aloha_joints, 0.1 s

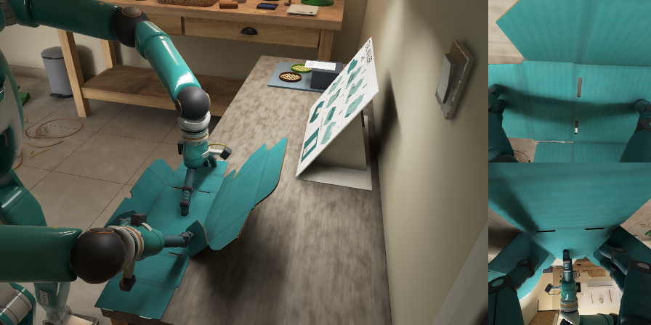R joints 69 42 -66 57 -47 61 2, 562 -81 844, -3 80 -60, -100 -4 0, 92, tips 0 -55 146, 12 52 146, -12 55 147. L joints 86 33 -86 60 -90 72 -43, 567 121 800, 1 1 -100, 2 -100 -1, 126, tips 0 98 129, 12 -97 132, -12 -97 132. Torso joints 475. Base. Camera 837 -563 1383, -18 80 -57, 97 24 2
[1.504, 0.571, -1.498, 1.051, -1.578, 1.255, -0.758, 1.00, 0.000, 0.098, 0.129, 0.012, -0.097, 0.132, -0.012, -0.097, 0.132, 1.203, 0.738, -1.148, 0.994, -0.822, 1.059, 0.042, 0.73, 0.000, -0.055, 0.146, 0.012, 0.052, 0.146, -0.012, 0.055, 0.147, 0.475, 0.000, 0.000, 0.000]

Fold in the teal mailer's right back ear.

[1.485, 0.563, -1.500, 1.033, -1.578, 1.236, -0.786, 1.00, 0.000, 0.090, 0.134, 0.012, -0.090, 0.137, -0.012, -0.089, 0.137, 1.211, 0.726, -1.151, 0.984, -0.826, 1.056, 0.044, 0.86, 0.000, -0.065, 0.145, 0.012, 0.059, 0.146, -0.012, 0.065, 0.147, 0.474, 0.000, 0.000, 0.000]
